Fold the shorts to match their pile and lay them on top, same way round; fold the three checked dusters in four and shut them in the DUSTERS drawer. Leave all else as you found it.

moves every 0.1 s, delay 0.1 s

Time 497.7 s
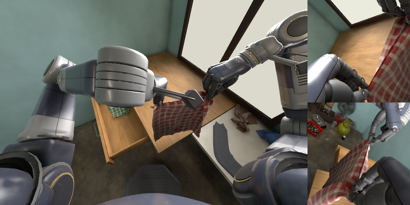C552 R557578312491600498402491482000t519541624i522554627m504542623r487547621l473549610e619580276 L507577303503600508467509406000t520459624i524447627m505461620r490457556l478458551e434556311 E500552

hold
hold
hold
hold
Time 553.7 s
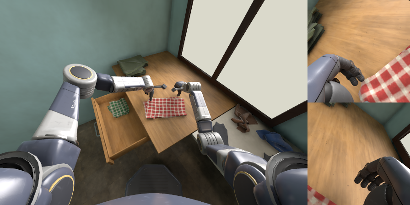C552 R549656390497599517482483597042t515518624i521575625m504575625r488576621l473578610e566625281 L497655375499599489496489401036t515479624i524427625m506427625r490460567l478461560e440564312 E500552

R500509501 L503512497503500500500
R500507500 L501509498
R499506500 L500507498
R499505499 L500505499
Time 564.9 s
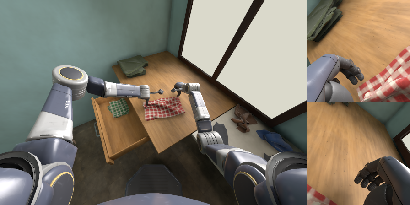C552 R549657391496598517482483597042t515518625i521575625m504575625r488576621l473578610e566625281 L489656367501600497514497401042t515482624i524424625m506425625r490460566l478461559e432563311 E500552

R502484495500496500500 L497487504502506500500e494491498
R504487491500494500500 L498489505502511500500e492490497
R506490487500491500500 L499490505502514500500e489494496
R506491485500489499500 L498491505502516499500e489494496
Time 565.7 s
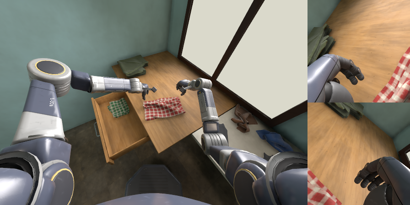C552 R553647383494599515461483591042t515518625i521575625m504575625r488576621l473578610e571625279 L487647373502600503479504402042t515482624i524424625m506425625r490460566l478461559e423556307 E500552

R507491485499489500500 L498491505502517499500
R507491485500489500500 L498491505503516499500e488505495
R507491485500489500500 L498491505503516499500e486514495
R507492485499490500500 L498492505502517499500e485521494
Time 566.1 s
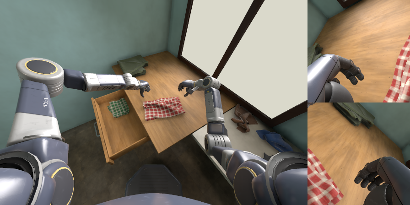C552 R556643377492599514446484583042t515518625i521575625m504575625r488576621l473578610e574625278 L486643376505600506455507411042t515482624i524424625m506425625r490460566l478461559e419556305 E500552

R507491486499490500500 L498492505502517499500e486527494
R507491485499489500500 L499492505502517499500e489532494
R507491485499489500500 L498491505502517499500e494531495
R507492486499490499500 L498491505503517499500e498527496
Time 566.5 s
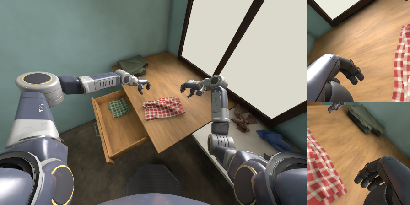C552 R559639370490599511433485573042t515518625i521575625m504575625r488576621l473578610e577624278 L486639379508599507434511426042t515482624i524424625m506425625r490460566l478461559e413566303 E500552

R506493488500491499500 L499493504503514499500
R504496491500494500500 L500497501501510500500
R502497495499497500500 L500497500501505500500
hold
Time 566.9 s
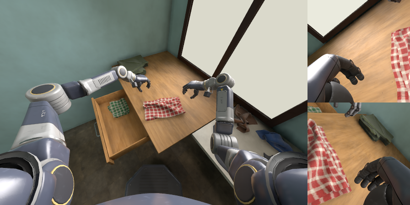C552 R562637366490599510424486563042t515518625i521575625m504575625r488576621l473578610e580623278 L485637381511599508420514441042t515482624i524424625m506425625r490460566l478461559e413575302 E500552

hold
hold
R499499494500498500500t500492500i500508500m500508500r500508500l499508500 L505501496500502501500t500509500i500491500m500491500
R498499488500495500500t500486500i500513500m500513500r500514500l499513499 L512504491499505502500t500513500i500487500m500487500
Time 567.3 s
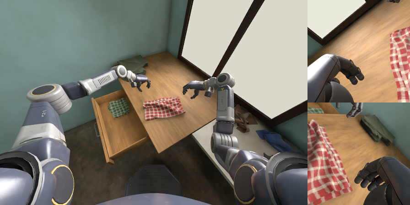C552 R562637365489599509423486563042t515518625i521575625m504575625r488576621l473578610e580623279 L485637381512599508420514442042t515482624i524424625m506425625r490460566l478461559e413575302 E500552

R497500482500492499500m500512500r500512500 L519506486499507502500
R497500478499489498500 L524507483499508502500t500507500
R496499476499489498500l501501500 L526508481499509502500e514502507
R496499476499489498500 L526509482499509503500e516500508
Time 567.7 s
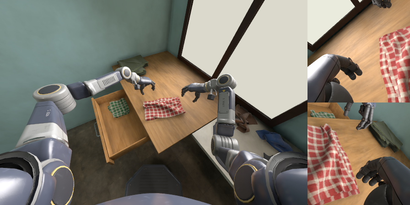C552 R561637358490599507416488553067t515505625i521588625m504588625r488589621l472591609e580624276 L493640376509599506414511450067t515494624i524412625m506412625r490460566l478461559e416577303 E500552

R496499476499489499500 L526509482499509503500e517501508
R496499476499489499500 L526508482499509502500
R496499476499488498500 L526508482499509502500
R496499476499488498500 L526508481499509503500
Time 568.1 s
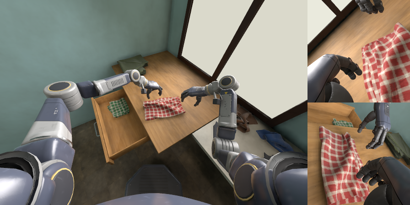C552 R559636347492600505408490539069t515504625i521588625m504588625r488589621l473591609e580626273 L505643368506600503407506463069t515495624i524412625m506412625r490460566l478461559e423576307 E500552

R496500476499489498500 L526509481499509503500
R495500476498489498500e506500493 L525510482499509502500
R492500478499488498500e510498493 L519511485499507502500
R489501482499488499500e509498495 L513513487500505501500
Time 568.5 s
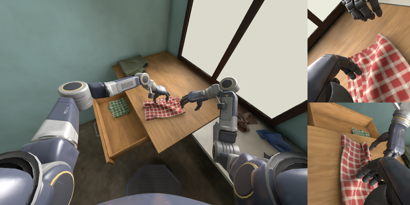C552 R558636337494600502403494522069t515504625i521588625m504588625r488589621l473591609e582627270 L516648360502600500403502476069t515495624i524412625m506412625r490460566l478461559e431579309 E500552

R485503486499488499500e508498498 L507517490
R482503488500488498500e508496500 L503519492
R481503489500488498500e507495502 L500520493500500500500
R482503490500488499500e507495503 L500519494
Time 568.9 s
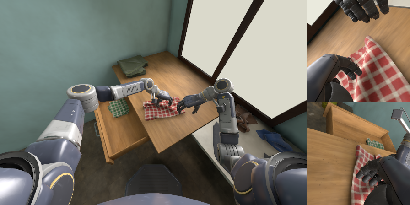C552 R552638330497600501400497503069t515504625i521588625m504588625r488589621l473591609e585626268 L521655356501600500402501481069t515495624i524412625m506412625r490460566l478461559e434583309 E500552

R484503494500492499500e505496504 L499513500
R486503498500496499500e503496505 L498505507
R487502500500497500500e503496505 L497501511
R488502501e502496505 L497500512
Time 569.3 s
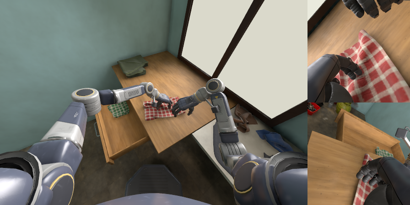C552 R545639328499600500401499490069t515504625i521588625m504588625r488589621l473591609e587625270 L520662357501600500402501481069t515495624i524412625m506412625r490460566l478461559e436586308 E500552

R488503502500499500500e500497505 L497499513
R487503501500498500500 L497498513
R487502501 L496499513
R488502501500499500500 L497499513
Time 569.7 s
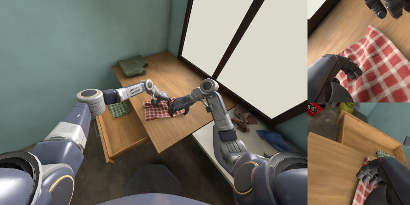C552 R539641329499600500401499487069t515504625i521588625m504588625r488589621l473591609e588624272 L519662363501600500402501481069t515495624i524412625m506412625r490460566l478461559e440588309 E500552

R488502501500498500500 L497499512
R488502502 L497499512
R488502502500499500500 L497500513
R488502501500498500500 L497500512
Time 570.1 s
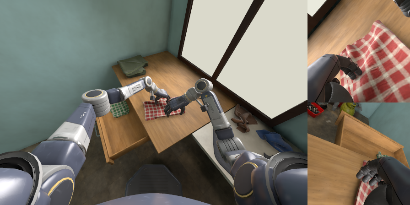C552 R534642330499600500401499485069t515504625i521588625m504588625r488589621l473591609e586623274 L518662369501600500402501481069t515495624i524412625m506412625r490460566l478461559e445588309 E500552

R488502501501498500500 L497499512
R488502501501498500500 L497499513
R488502501 L497499513
R489503502500499500500 L496498510
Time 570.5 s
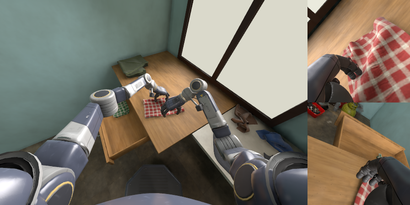C552 R529643331499600500402499482069t515504625i521588625m504588625r488589621l473591609e584623276 L517662375501600500402501481069t515495624i524412625m506412625r490460566l478461559e454589309 E500552

R492505506 L498495503
R495507510 L499493498
R496508511 L499493495
R497509512 L500493493
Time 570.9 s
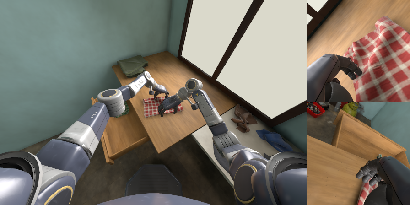C552 R525646333499600500402499481069t515504625i521588625m504588625r488589621l473591609e583621279 L516661378501600500402501481069t515495624i524412625m506412625r490460566l478461559e459587309 E500552

R497509512 L500492493
R497508511 L500492493
R498506509 L500493494
R498504506 L500495496e497495502
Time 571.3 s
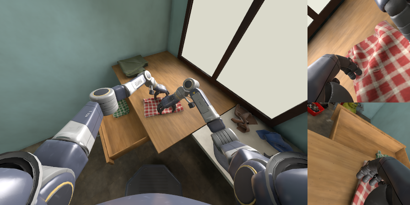C552 R524650339499600499402499481069t515504625i521588625m504588625r488589621l473591609e581620282 L517658376501600500402501481069t515495624i524412625m506412625r490460566l478461559e452587309 E500552

R499502502
L499498498
hold
hold
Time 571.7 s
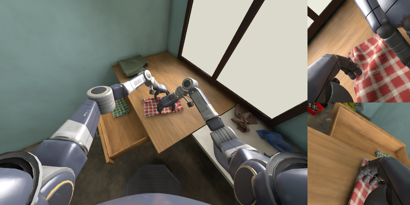C552 R524651341499600500402499481069t515504625i521588625m504588625r488589621l473591609e581619283 L517656375501600500402501481069t515495624i524412625m506412625r490460566l478461559e450585310 E500552

hold
hold
R499501502
R498503505
R497504508 L499500499
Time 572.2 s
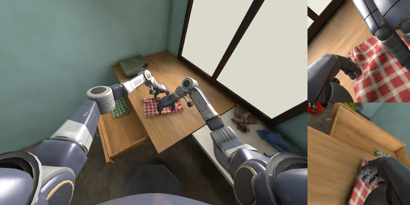C552 R523652342499600500402499481069t515504625i521588625m504588625r488589621l473591609e581619284 L517656375501600500402501481069t515495624i524412625m506412625r490460566l478461559e450585310 E500552

R497505510 L499501499
R498506511 L499500499500501499500
R497506511 L499500499
R497506511
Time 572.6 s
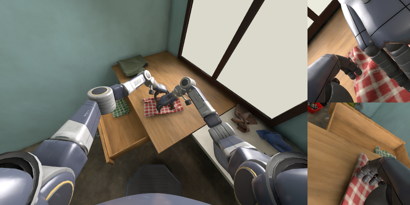C552 R522654347499600500402499481069t515504625i521588625m504588625r488589621l473591609e579617287 L516657375502600500402501481069t515495624i524412625m506412625r490460566l478461559e451585310 E500552

R497506510500501500500 L500500498
R498504508
R498502505
R499501502 L499499499
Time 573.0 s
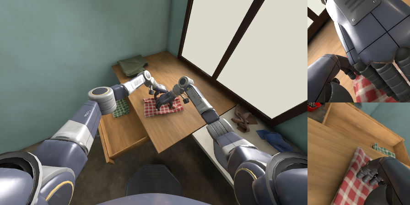C552 R521657351499600499402499482069t515504625i521588625m504588625r488589621l473591609e577614290 L517657375502600500402502481069t515495624i524412625m506412625r490460566l478461559e451586310 E500552

hold
hold
R500503499 L500502498
R500507499 L499506498
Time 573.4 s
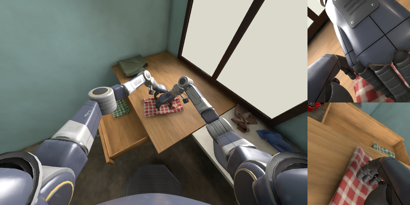C552 R521657352499600500402499482069t515504625i521588625m504588625r488589621l473591609e577614291 L516658376502600500402502482069t515495624i524412625m506412625r490460566l478461559e452586310 E500552

R499509499 L499508498
R499510499 L499509498
R500509498 L499508498
R500506498 L500506498
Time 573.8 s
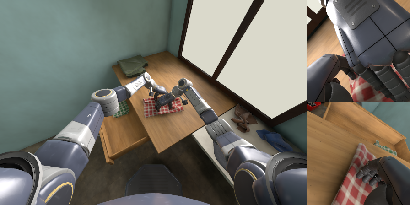C552 R521662352499600499402499482069t515504625i521588625m504588625r488589621l473591609e576615290 L516662375502600500402502481069t515495624i524412625m506412625r490460566l478461559e454588309 E500552

R500503499 L500504498
R499502499 L499502498
R499502499t500501500 L499502498m500499501
L499502498
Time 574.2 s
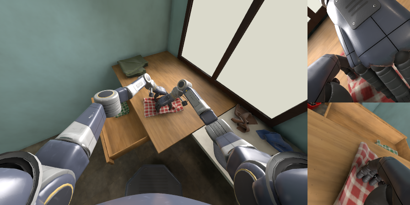C552 R521663352499600500402499482069t515504624i521588625m504588625r488589621l473591609e576615290 L517663376502600500402502481069t515496624i524412625m506412625r490460566l478461559e456589309 E500552

L499502498500500500500
hold
Rt500505500i500496500m500496501r500496500l500496500 Lt500494501i500504500m500504501
Rt500512500i500488500m500488500r500488500l500488500 Lt500487500i500512500m500512500
Rr500488500l499488500
Rt500512500i500489500m500488500r500489500l499491500 Lt500489500i500511500m500512500
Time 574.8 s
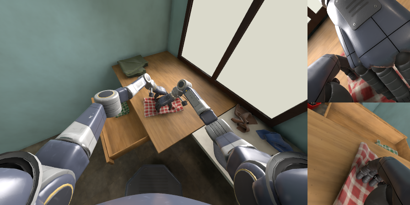C552 R521663352499600500402499482063t515506624i521584625m504585625r488585622l473585609e576615291 L517663376502600500402502481062t515493625i524416626m506415626r490460566l478461559e456589309 E500552

Rt500511500i500495500m500495500r500495500 Lt500491500i500505500m500505500
R500503499t501500500i500499500m499500500r500495500l500495500 Lt500497500i500503500m500504500
Rt501514498i500492499m500496499r500494500l500494500 Lt500497500
Rt502528493i499484496m500491498r500494500 Lt500496500i500501500
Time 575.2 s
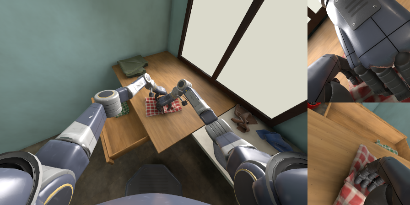C552 R521663352499600500402499482044t515515625i521574626m504575625r488574622l472576609e576615291 L517663376502600500402502481043t515484625i524426626m506425625r490460566l478461559e457589309 E500552

Rt503535490i499481495m501489497l500496500 Lt501487498i500507499m500506499r500500499l501500499
Rt502523494i500486497m500491499r500495500l500495500 Lt502475495i499513498m499511497r500500497l501500497
Rt500503500i500495500r500493500l500493500 Lt502474493i499514497m499513496
Rt499493503i500498501m500497501r500493500l500493500 Lt501487497i499508498m500508498r500500497
